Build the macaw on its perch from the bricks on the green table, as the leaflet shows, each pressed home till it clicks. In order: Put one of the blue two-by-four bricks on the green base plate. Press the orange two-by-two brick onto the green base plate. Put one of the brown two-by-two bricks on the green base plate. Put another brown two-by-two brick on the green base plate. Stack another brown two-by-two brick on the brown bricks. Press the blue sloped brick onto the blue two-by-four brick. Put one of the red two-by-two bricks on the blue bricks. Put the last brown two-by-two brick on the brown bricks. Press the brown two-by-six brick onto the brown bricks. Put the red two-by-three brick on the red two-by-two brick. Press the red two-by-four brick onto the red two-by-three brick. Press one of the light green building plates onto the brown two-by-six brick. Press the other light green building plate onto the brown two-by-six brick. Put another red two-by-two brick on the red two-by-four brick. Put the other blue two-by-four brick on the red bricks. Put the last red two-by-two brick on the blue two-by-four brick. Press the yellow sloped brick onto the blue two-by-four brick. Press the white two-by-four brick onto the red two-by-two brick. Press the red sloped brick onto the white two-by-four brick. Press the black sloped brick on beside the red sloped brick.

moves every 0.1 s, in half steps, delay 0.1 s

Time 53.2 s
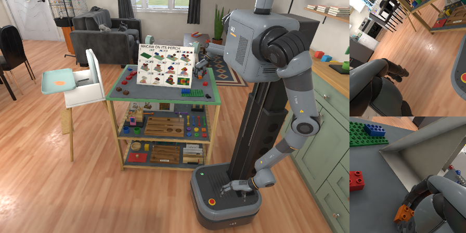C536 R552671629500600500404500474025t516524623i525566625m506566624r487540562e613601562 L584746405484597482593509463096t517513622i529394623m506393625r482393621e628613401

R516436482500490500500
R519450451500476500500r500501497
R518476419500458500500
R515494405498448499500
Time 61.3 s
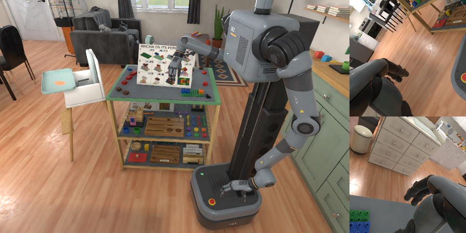C536 R500645564500600499445499417060t516508624i527584625m506585625r487540566e597609564 L584746405484597482593509463096t517513622i529394623m506393625r482393621e628613401

R401478499502548501500e435524487
R400480498502550501500
R401484499502550501500
R400486501502548501500
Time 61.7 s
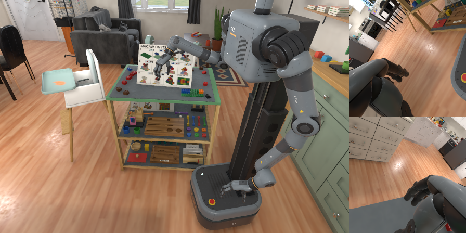C536 R479640564500600499419500442060t516508624i527584625m506585625r487540566e582613562 L584746405484597482593509463096t517513622i529394623m506393625r482393621e628613401

R399490503502548501500
R400494501502548501500
R398500500502548501500e420508466
R398506497502548501500
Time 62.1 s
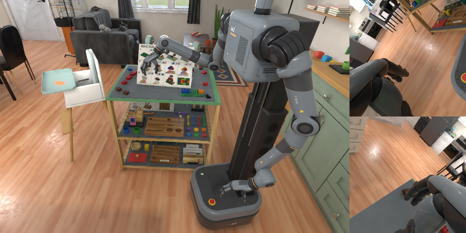C536 R457638565500600499403500474060t516508624i527584625m506585625r487540566e566615559 L584746405484597482593509463096t517513622i529394623m506393625r482393621e628613401

R397518495503546502500
R401532492503544502500
R407550486502542501500
R416564483502540501500
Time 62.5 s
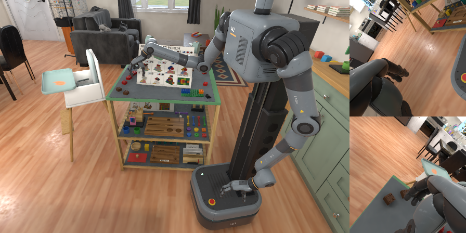C536 R435642564500600499400500508060t516508624i527584625m506585625r487540566e547615551 L584746405484597482593509463096t517513622i529394623m506393625r482393621e628613401

R426574479503536502500
R435576476504530500500
R448568477502522501500
R461556483502516501500
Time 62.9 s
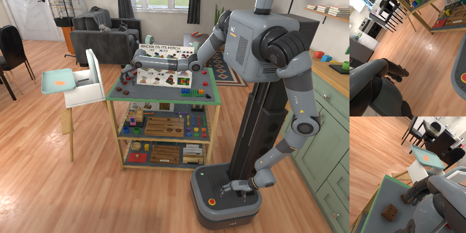C536 R419657560500600499406501533060t516508624i527584625m506585625r487540566e533611541 L584746405484597482593509463096t517513622i529394623m506393625r482393621e628613401

R476540490502510501500
R485526493502506501500
hold
hold
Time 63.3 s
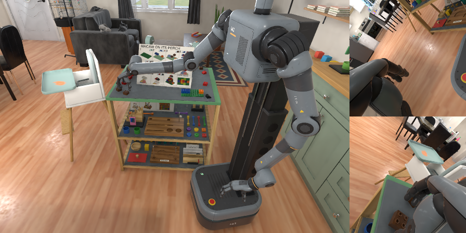C536 R414664558500600500408500540060t516508624i527584625m506585625r487540566e525607537 L584746405484597482593509463096t517513622i529394623m506393625r482393621e628613401

hold
hold
R500502500
hold
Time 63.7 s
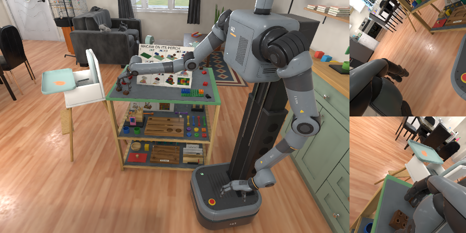C536 R414664558500600500408500540060t516508624i527584625m506585625r487540566e525607537 L584746405484597482593509463096t517513622i529394623m506393625r482393621e628613401

R502502501
hold
hold
hold
R499506502t500505500i500495500m500495500
